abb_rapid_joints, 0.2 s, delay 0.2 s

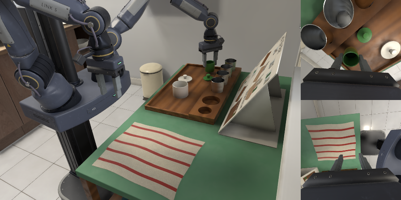R joints -25 14 -7 110 -19 64 -66, 381 -147 219, 0 0 -100, -100 -8 0, 49. L joints 46 37 15 79 -31 56 -60, 449 519 65, 0 0 -100, -65 -76 0, 49. Torso joints 509. Base. Camera 889 -600 571, -53 68 -51, 82 56 -10
T_ROB_R: MoveAbsJ [-25.5,14.0,-6.9,110.3,-19.4,64.1,-66.0], vmax, fine, tool0;
T_ROB_R: g_MoveTo 49.4;
T_ROB_L: MoveAbsJ [45.9,37.0,14.7,79.5,-30.7,56.1,-59.9], vmax, fine, tool0;
T_ROB_L: g_MoveTo 48.9;
Set_torso [508.7];
Set_base [0.0,0.0,0.0];

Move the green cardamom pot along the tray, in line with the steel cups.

T_ROB_L: MoveAbsJ [38.1,31.3,15.7,82.2,-29.9,61.7,-52.7], vmax, fine, tool0;
T_ROB_L: g_MoveTo 39.3;
Set_base [0.2,-0.1,0.0];
